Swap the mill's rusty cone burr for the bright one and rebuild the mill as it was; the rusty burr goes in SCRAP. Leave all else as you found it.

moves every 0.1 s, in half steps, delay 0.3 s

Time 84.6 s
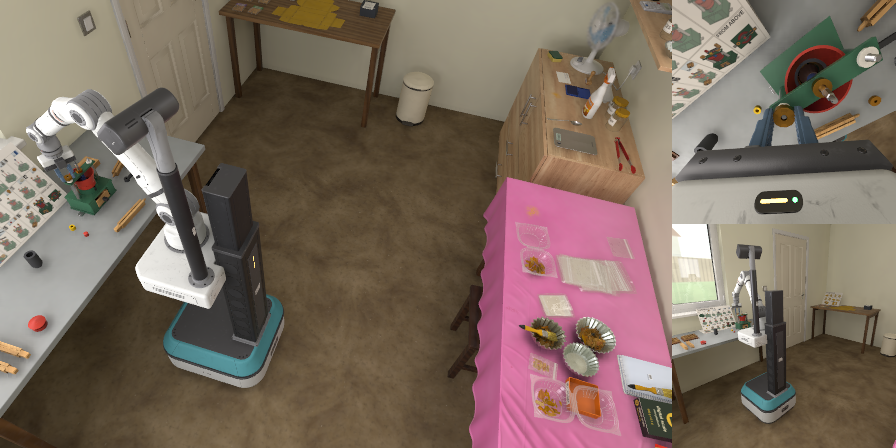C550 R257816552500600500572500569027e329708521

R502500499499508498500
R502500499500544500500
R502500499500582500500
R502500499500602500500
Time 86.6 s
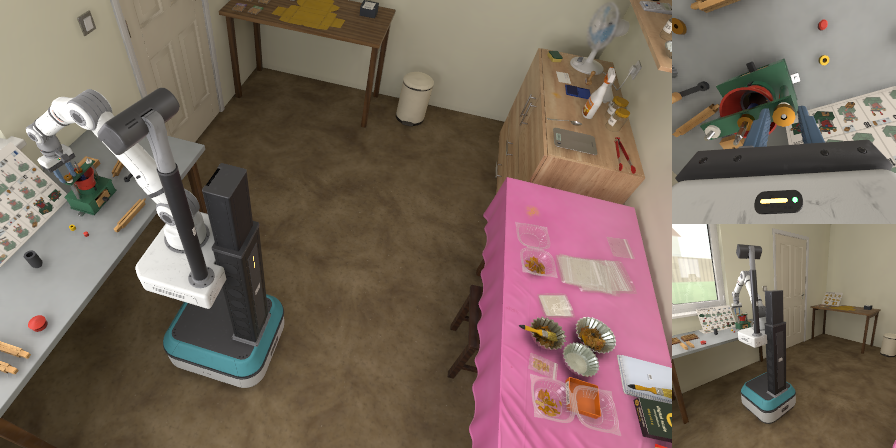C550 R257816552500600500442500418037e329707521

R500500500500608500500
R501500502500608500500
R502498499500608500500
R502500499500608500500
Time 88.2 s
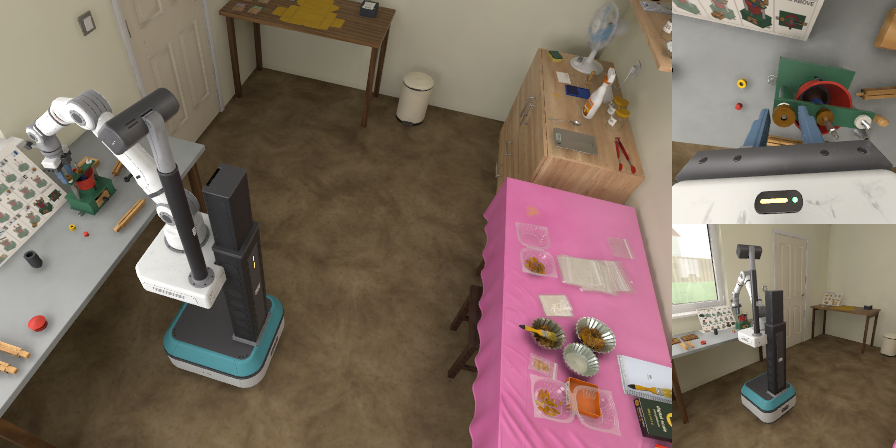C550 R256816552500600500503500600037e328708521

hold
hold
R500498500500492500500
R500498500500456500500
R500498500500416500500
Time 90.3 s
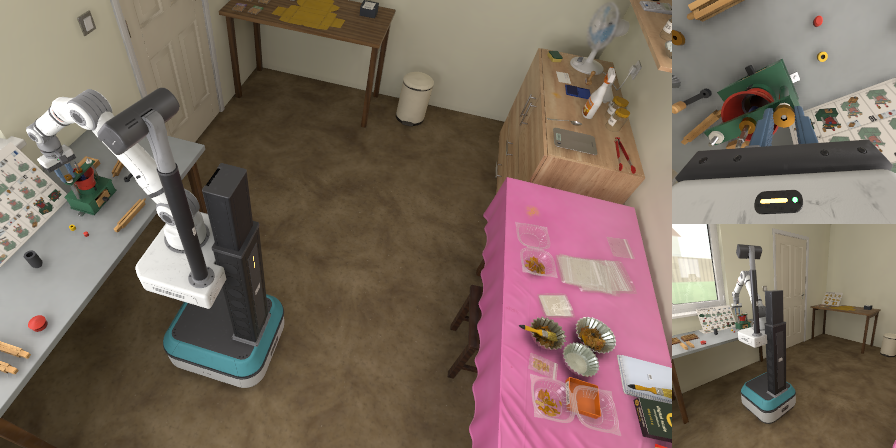C550 R257816552500600500452500412027e329707521

R500498500500392500500
R500498500500392500500
R500498500499392498500
R500498500499392498500
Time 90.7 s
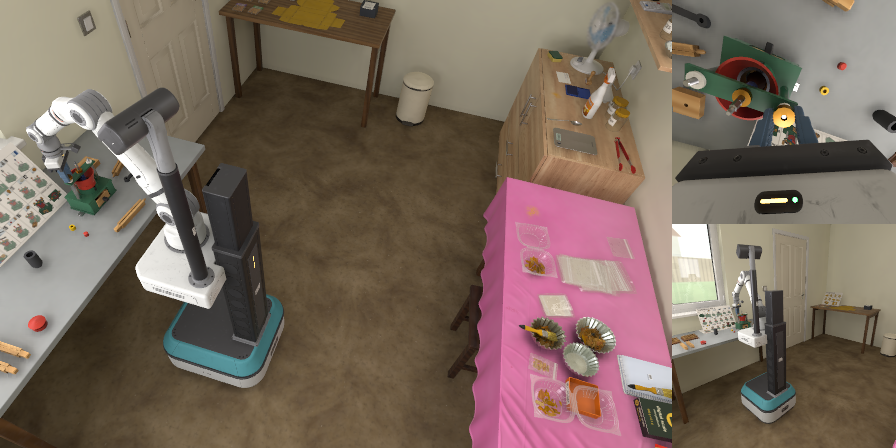C550 R257816552500600500528500404027e329707521

R500496500499392498500
R500496500499392498500
R500496500499392498500
R500494500499392498500
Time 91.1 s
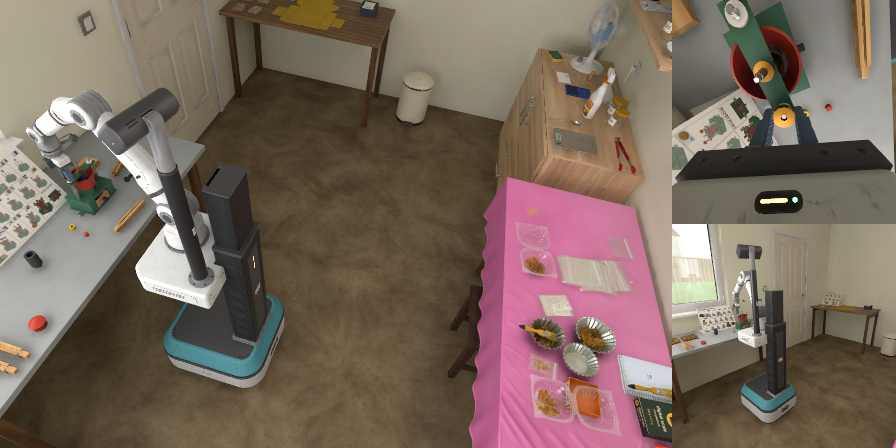C550 R257816552500600500588500452027e329707521

R500494500499392498500
R500494500499400498500
R500494500499436498500
R500494500500476500500
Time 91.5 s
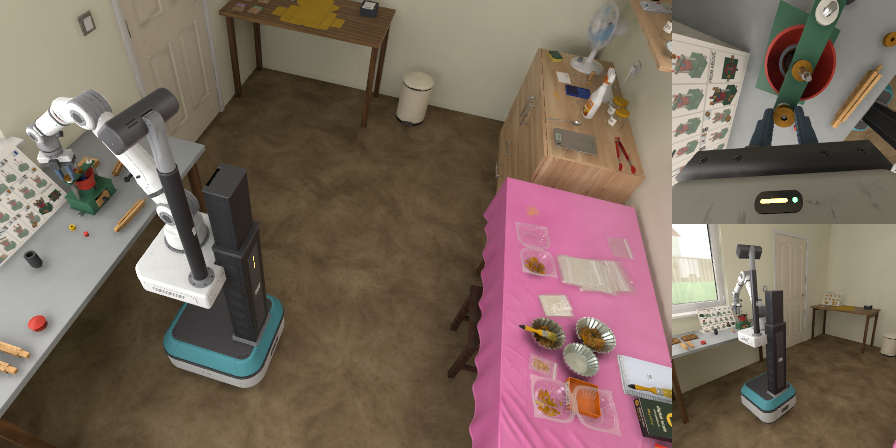C550 R257816552500600500596500528027e329707521

R500494500500496500500
hold
R500494500500500500510
hold
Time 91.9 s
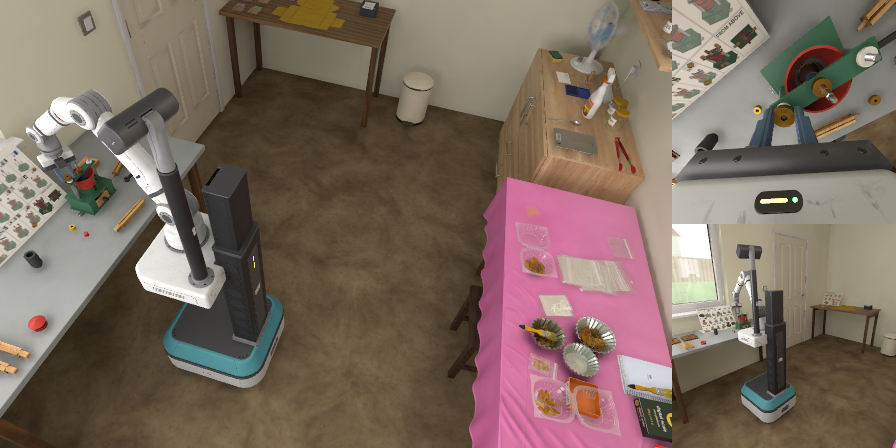C550 R257816552500600500572500569027e329707521

hold
hold
R502500499500508500500
R502500499500544500500
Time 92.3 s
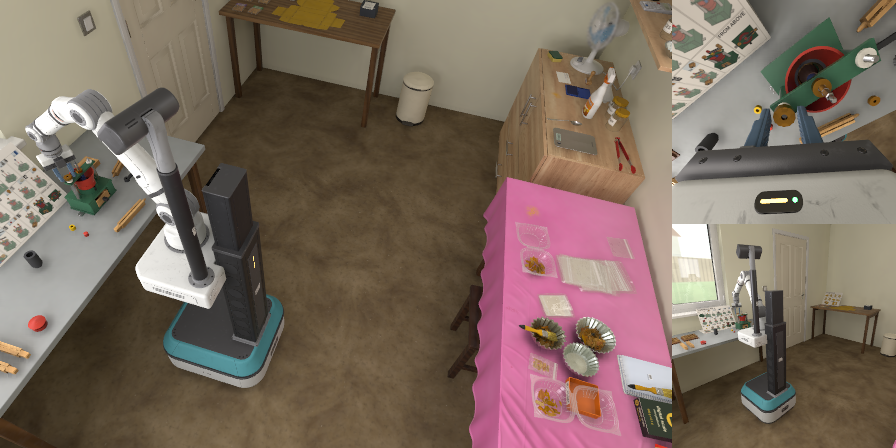C550 R256815552500600500572500570037e329707521

R502500499500582500500
R500502500500604500500
R500500500500608500500
R500500500500608500500
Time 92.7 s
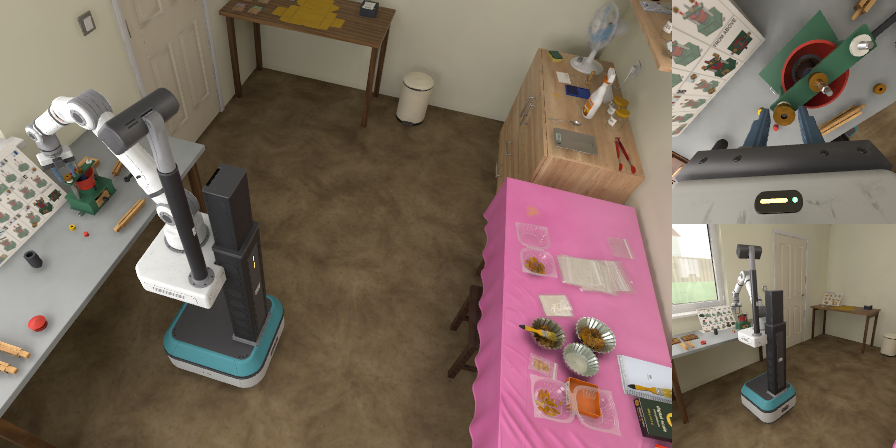C550 R257815552500600500585500553037e329707521

R500500500502608499500
R500500500502608499500
R500500500500606500500
R502500499500606500500
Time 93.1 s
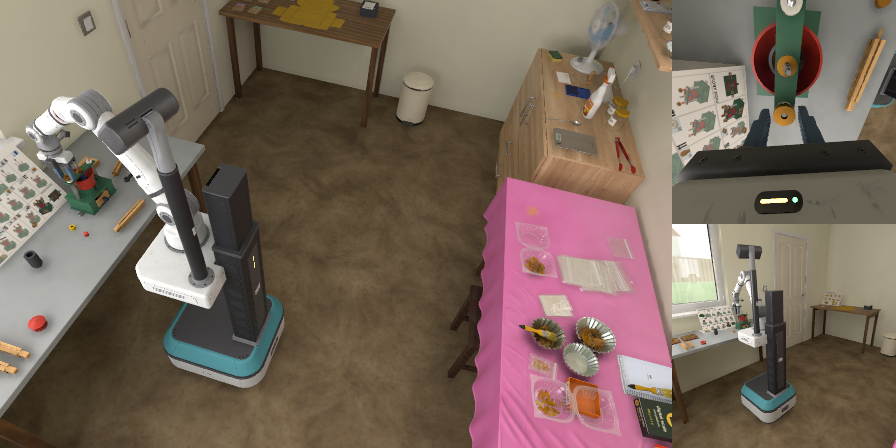C550 R256816552500600500597500478037e329707521

R503500500500608500500
R500500500500608500500
R500500500500608500500
R500500500500608500500
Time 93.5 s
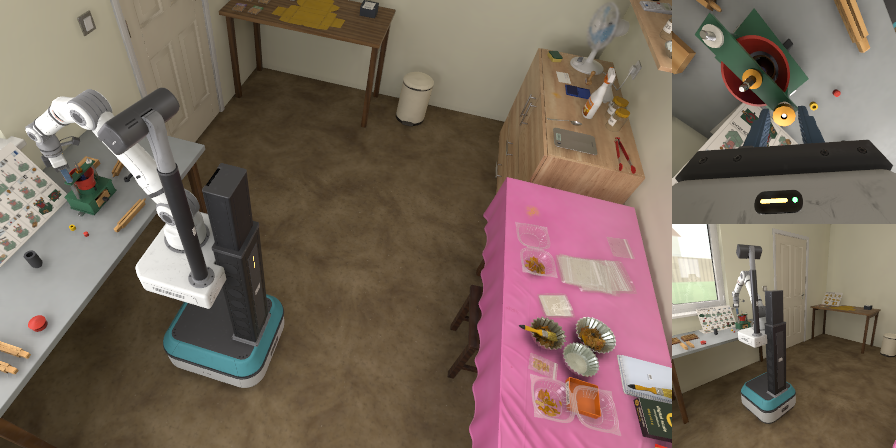C550 R257816552500600500554500416037e329707521

R500500500502608499500
R500500500502608499500
R500500500500608500500
R500500500501608502500
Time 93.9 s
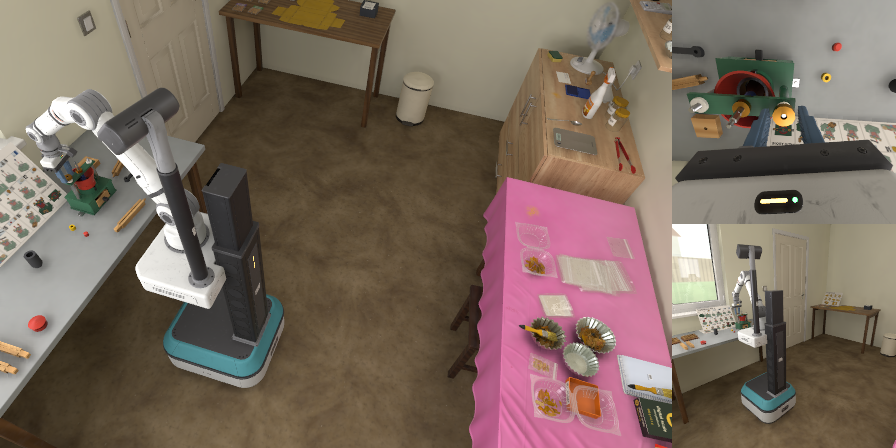C550 R257816552500600500478500403037e329707521

R500500500501608502500
R502500499500606500500
R500500500500600500500
R500500500500564500500
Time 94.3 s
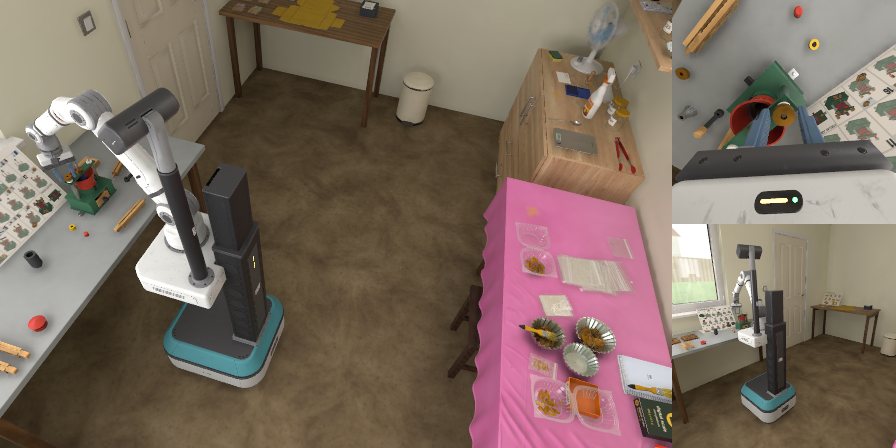C550 R257816552500600500415500447037e329708521

R500500500500524500500
R502500499500504500500
R501498502500500500463
R500498500
